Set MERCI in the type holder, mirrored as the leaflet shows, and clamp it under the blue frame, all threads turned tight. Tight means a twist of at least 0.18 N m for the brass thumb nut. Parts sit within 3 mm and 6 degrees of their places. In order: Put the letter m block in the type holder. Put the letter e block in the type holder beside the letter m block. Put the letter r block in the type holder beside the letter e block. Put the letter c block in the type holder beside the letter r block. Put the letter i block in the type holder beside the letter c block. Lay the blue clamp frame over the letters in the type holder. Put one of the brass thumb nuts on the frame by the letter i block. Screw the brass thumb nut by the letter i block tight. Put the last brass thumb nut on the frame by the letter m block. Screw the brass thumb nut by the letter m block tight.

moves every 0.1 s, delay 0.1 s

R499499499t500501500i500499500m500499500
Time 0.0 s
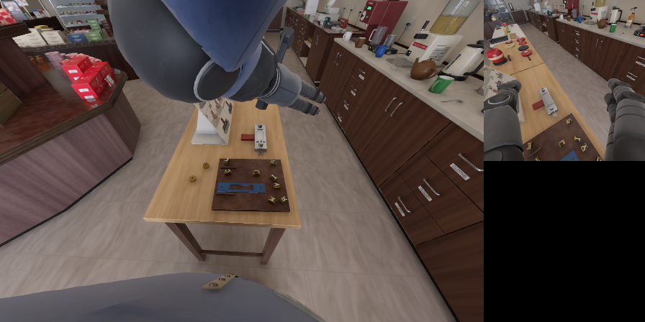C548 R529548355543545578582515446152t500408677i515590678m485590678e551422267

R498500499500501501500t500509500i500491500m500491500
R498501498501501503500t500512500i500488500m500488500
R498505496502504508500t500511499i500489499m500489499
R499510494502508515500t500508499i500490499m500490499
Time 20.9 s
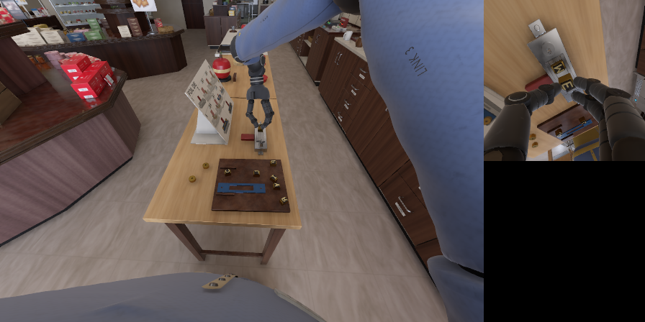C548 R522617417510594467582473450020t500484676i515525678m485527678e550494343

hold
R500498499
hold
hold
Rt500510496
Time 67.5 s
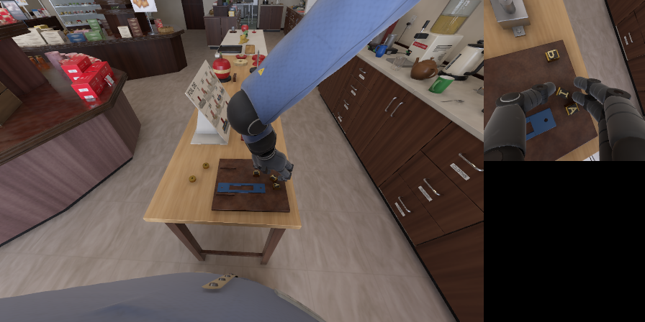C548 R532625347531590530589484457032t500472677i515526678m485526678e576465324

R498507499
R498504499
hold
hold
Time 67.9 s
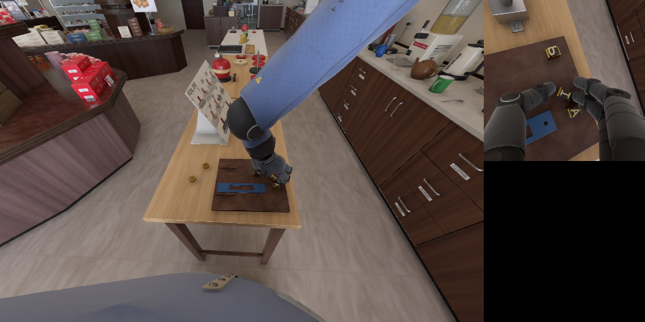C548 R532628347531590530589484457032t500472677i515526678m485526678e575468326

hold
Rt500507500m500493499
Rt500508499m500492498
Rt500508499m500492498
Rt500509498m500492497
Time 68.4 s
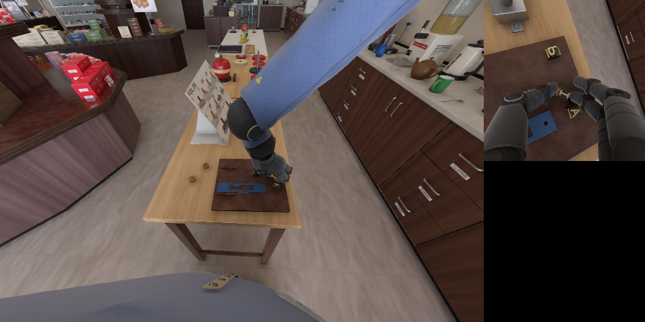C548 R532628347531590530589484457024t500477676i515526678m485522677e575469326

Rm500492497
hold
Rm500491497
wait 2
R499494500
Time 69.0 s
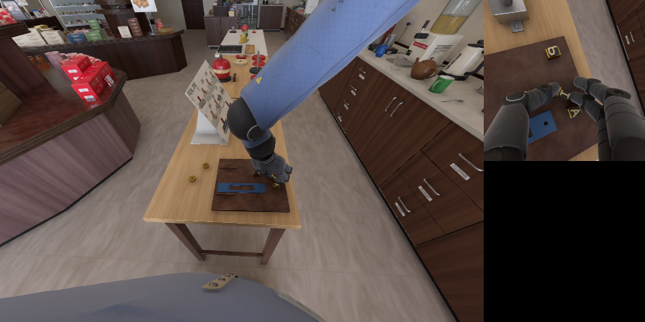C548 R532628347531590530589484457021t500480676i515526678m485521677e575469326

R499487500
R498477504501498500500e510484486
R497469512501495501500e517480480
R495474529502489503500e529489484
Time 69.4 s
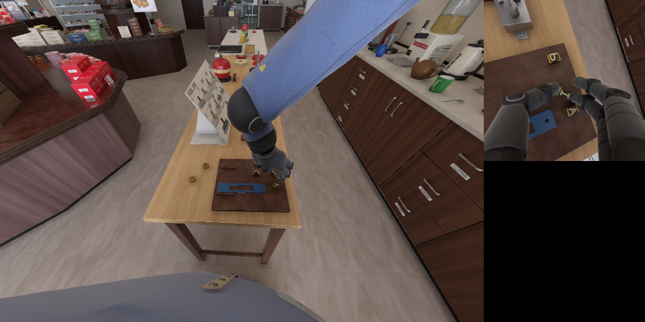C548 R532621349530590532590484459021t500480676i515526678m485521677e577464323

R493485546502482504500e540504493
R492495557502478505500e548516499
R491498563503475507500e554524501
R490499565503474508500e557529502
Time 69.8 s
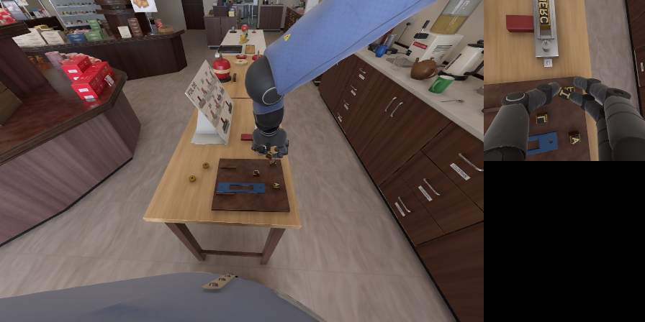C548 R528615371514591540599491485021t500480676i515526678m485521677e592464319

R490498565503474508500e554533502
R492499559502476507500e546534503
R493499550502480507500e535530503
R494500534502486505500e524522503
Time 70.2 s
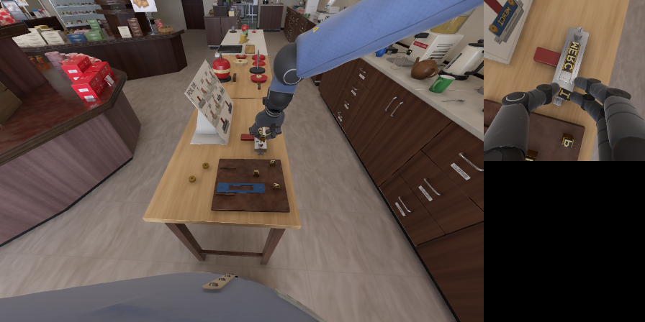C548 R524615398490590542598501522021t500480676i515526678m485521677e611476320

R497501516501493503500
R497501505501497502500
R498501500
hold
